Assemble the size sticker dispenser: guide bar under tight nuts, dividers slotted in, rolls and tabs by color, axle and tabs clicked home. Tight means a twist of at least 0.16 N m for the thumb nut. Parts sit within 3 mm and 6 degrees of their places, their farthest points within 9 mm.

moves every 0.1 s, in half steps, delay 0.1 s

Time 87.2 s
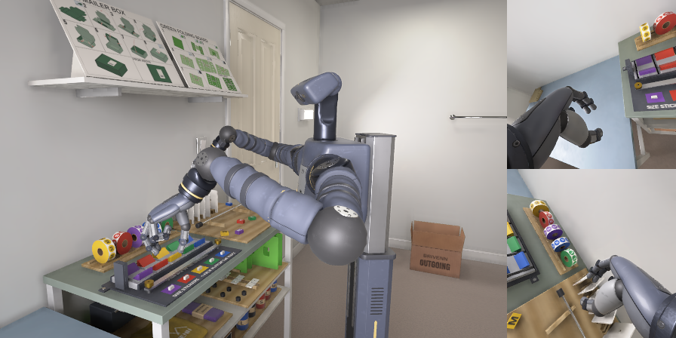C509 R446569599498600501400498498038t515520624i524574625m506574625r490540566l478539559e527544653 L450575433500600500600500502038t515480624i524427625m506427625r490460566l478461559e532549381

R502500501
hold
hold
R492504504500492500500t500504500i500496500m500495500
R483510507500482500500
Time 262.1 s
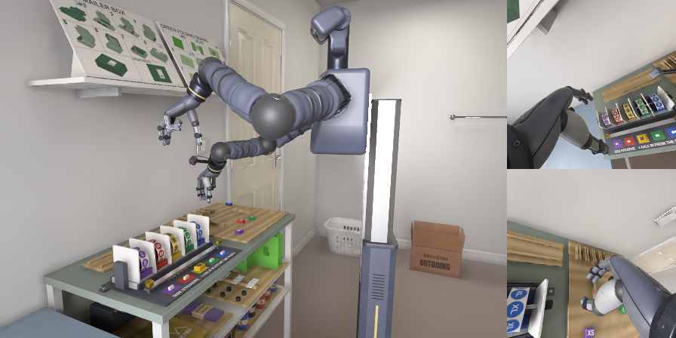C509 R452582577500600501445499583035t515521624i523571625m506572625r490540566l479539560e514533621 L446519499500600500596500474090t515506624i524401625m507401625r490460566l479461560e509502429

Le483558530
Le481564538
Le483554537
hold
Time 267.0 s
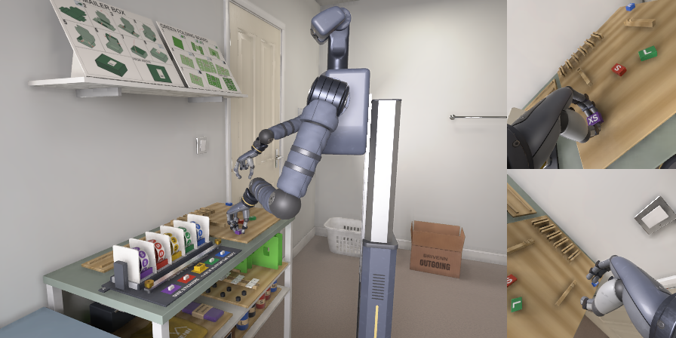C509 R489575659500600500404500527035t515521624i523571625m506572625r490540566l479539560e582502687 L485617583500600500581500441019t515470624i524436626m507436626r490460566l478461560e522564489

L497456495t502477492i498511496m499509496r500500497
L489426477i498512496r500500497l501499497e477486475
L482408454500498500500t503479493r500500497e470480456
L469418422500496500500r500500497l500500498e472474432
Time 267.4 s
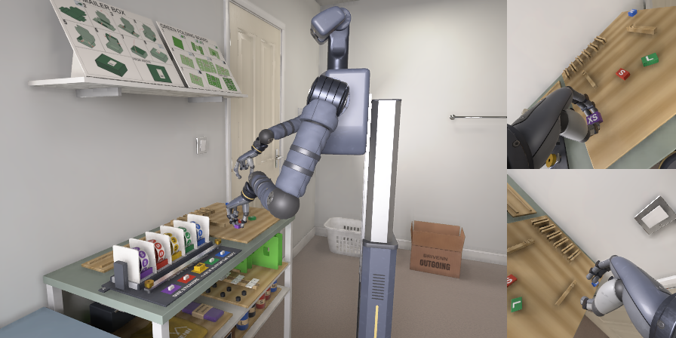C509 R489575659500600500404500527035t515521624i523571625m506572625r490540566l479539560e582502687 L484608581500600500581500441016t514468624i524437625m506436625r490460562l479461556e520563487

L458442397501496498500r500500497l500500498
L453466381501496498500
L451486376500496500500r500499497l500499498
L451498376498494499500
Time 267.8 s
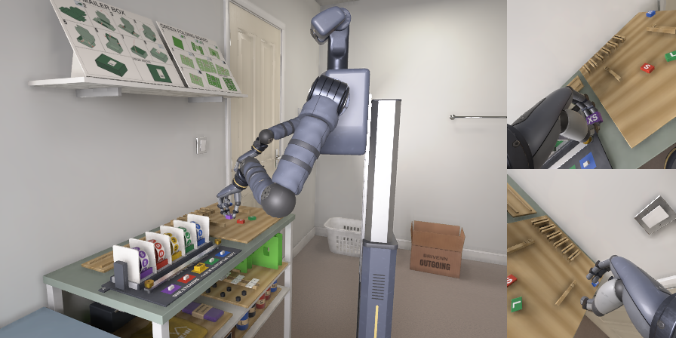C509 R489575659500600500404500526035t515521624i523571625m506572625r490540566l479539560e582502687 L476594561500600501583500444016t514468624i524437625m506436625r490460559l479460553e516556469

L451500376498494499500
L451504376500496500500r500499499l500499499e510428402
L451506376500496500500e512422409
L451508376500494500500e513422422
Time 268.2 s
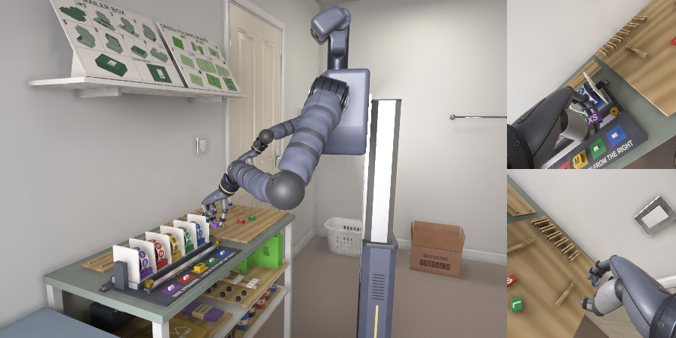C509 R489575659500600500404500526035t515521624i523571625m506572625r490540566l479539560e582502687 L466594534500600500585500447016t514468624i524437625m506436625r490459557l478459552e518543446

L451510376500494500500r499499499
L451514376500494500500
L450518378500494500500
L450522380500494500500
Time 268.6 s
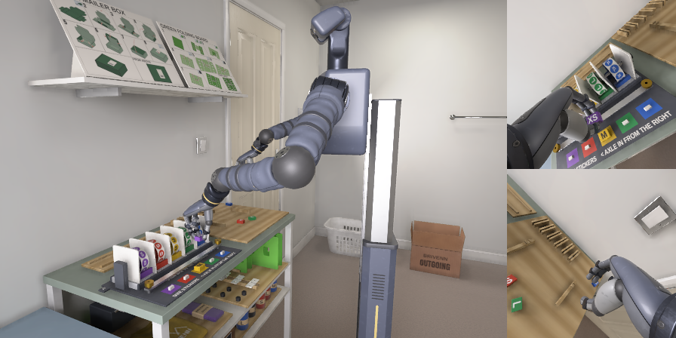C509 R489575658500600500404500527035t515521624i523571625m506572625r490540566l479539560e582502687 L455597508500600500587500450016t514468624i524437625m506436625r490458556l478458551e521527432

L452530380
L455544388500496500500
L462552401500496500500
L474554432
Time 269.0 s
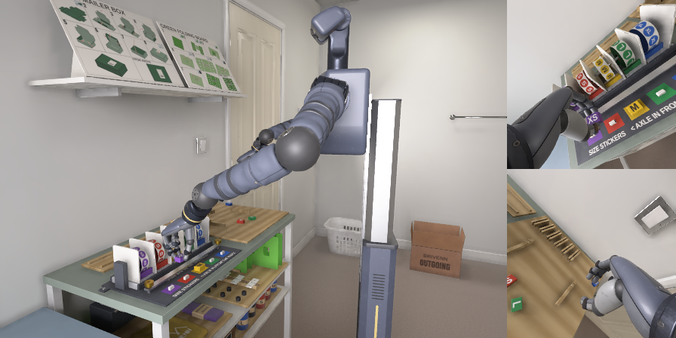C509 R489575659500600500404500527035t515521624i523571625m506572625r490540566l479539560e582502687 L446602485500600501588500453016t514468624i524437625m506436625r489458556l478458551e522518427

L485548463497498501500
L496534488
L499516497
L500506500500500500500
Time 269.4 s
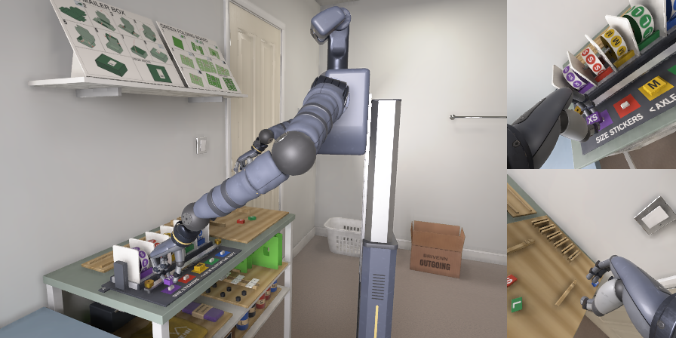C509 R489575658500600500404500527035t515521624i523571625m506572625r490540566l479539560e582502687 L441613472500600500589500455016t514468624i524437625m506436625r489458556l478458551e520521429

hold
hold
hold
hold
L501504504501494503500
